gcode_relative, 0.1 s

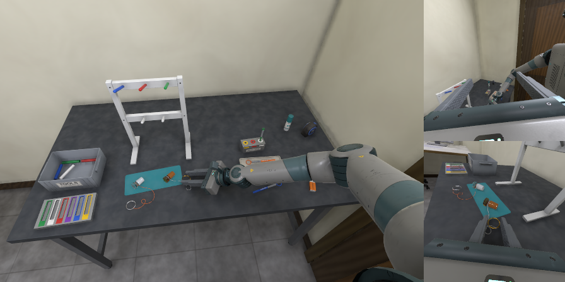R 616 3 817, 43 74 -51, 87 -50 1, 36. L 355 304 1393, 38 -92 -7, -92 -38 11, 128. Camera 131 -13 1598, 65 -12 -75, -18 -98 0

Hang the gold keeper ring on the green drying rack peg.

T1 G91 G1 X0.5 Y5.8 Z9.9 A1.0 B-0.7 C-2.7 S0.0
